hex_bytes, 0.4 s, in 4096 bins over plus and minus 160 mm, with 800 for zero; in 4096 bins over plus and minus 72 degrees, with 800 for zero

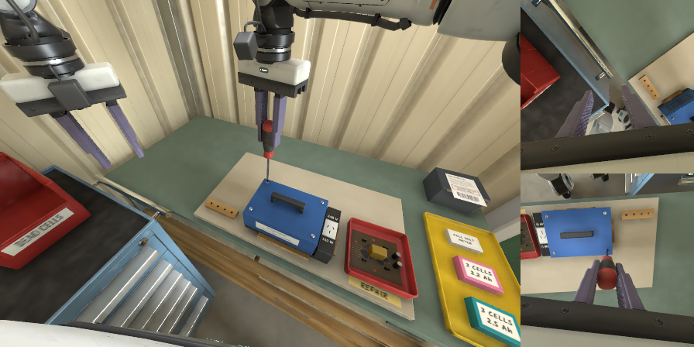R 21 237 357, 0 100 0, -79 0 61, 29. L -301 240 294, 0 100 0, 82 0 57, 53. Base. Head 8 45. Camera 497, 0 71 71, 100 0 0

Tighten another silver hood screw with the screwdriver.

7F080A8017FC800DA8FFF80080080080080080094F800800800800800
